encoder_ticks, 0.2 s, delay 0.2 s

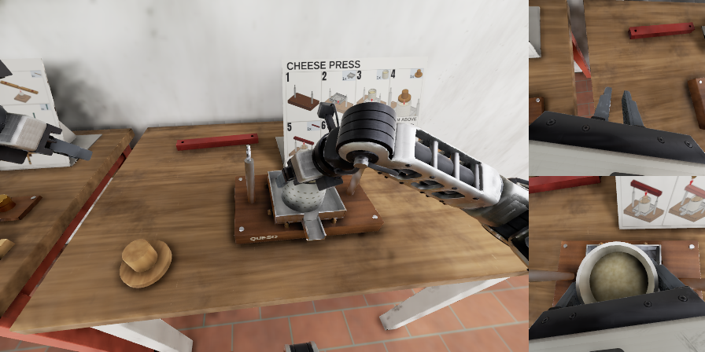R joints 58 42 -55 131 -132 97 56, 435 -125 91, 54 14 -83, 24 -97 0, 98. L joints 84 80 -71 113 -95 68 15, 481 337 156, 55 -19 -82, -32 -95 0, 20. Torso joints 311. Base. Head -6 43. Camera 123 -8 390, 73 -7 -68, -10 -100 0
2705,2526,1424,3536,549,3150,2690,98,3001,2958,1242,3331,972,2824,2219,20,311,0,0,2048,1984,2533

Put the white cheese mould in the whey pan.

2704,2526,1423,3535,548,3150,2690,110,3001,2958,1242,3331,972,2824,2219,20,311,0,0,2048,1984,2532
